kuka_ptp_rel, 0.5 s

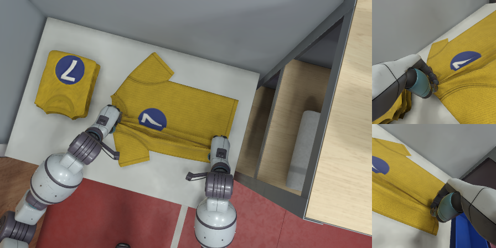R joints 49 14 -5 106 11 -89 10, 769 -250 799, -1 0 -100, 100 -4 -1, 0, tips 21 54 151, 28 71 154, 6 67 152. L joints 60 25 -30 102 20 -84 29, 791 152 803, -1 1 -100, -100 5 1, 0, tips 22 -53 151, 32 -68 154, 7 -67 152. Torso joints 421. Base. Camera 736 -137 2134, 8 1 -100, 21 -98 0

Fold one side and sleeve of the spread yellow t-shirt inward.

R: PTP_REL {A1 5.70, A2 -0.18, A3 -0.36, A4 -3.59, A5 0.54, A6 -2.06, A7 -0.52}
R: SET_thumb({thumb_x 0.2, thumb_y 1.3, thumb_z -0.7})
R: SET_middle({middle_x 0.2, middle_y -1.5, middle_z -0.5})
L: PTP_REL {A1 5.06, A2 -1.65, A3 0.40, A4 -3.67, A5 1.43, A6 -1.89, A7 -1.73}
L: SET_thumb({thumb_x -0.1, thumb_y -1.3, thumb_z 0.0})
L: SET_index({index_x 0.1, index_y 1.1, index_z 0.0})
